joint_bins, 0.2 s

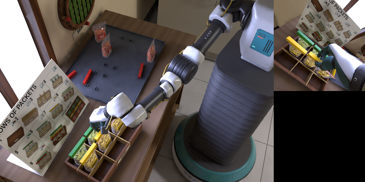R joints 64 4 33 -25 -85 71, 665 -351 973, -1 14 -99, 27 -95 -14, 8, tips 17 37 125, 22 61 124, 4 59 122, -10 40 66, -22 39 60. Torso joints 380. Base. Camera 1026 101 2044, -46 -35 -82, -61 79 0

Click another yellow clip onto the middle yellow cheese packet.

125 128 126 129 133 129 0 128 128 128 128 128 128 128 128 128 128 128 128 128 128 128 128 128 128 128
